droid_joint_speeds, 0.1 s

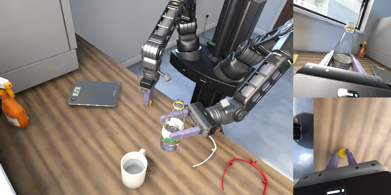R joints -43 50 -30 79 5 62 -93, 558 -2 916, 0 1 -100, 93 37 0, 31. L joints 25 30 9 108 123 49 14, 715 228 1064, 91 -41 0, -41 -91 1, 61. Torso joints 539. Camera 1074 442 1557, -55 -49 -67, -71 70 7

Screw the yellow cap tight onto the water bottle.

[-0.05, -0.13, 0.00, 0.03, -0.11, 0.03, -0.11, 0.77, -0.03, -0.03, 0.01, 0.08, 0.08, 0.00, -0.07, 0.50, 0.000]
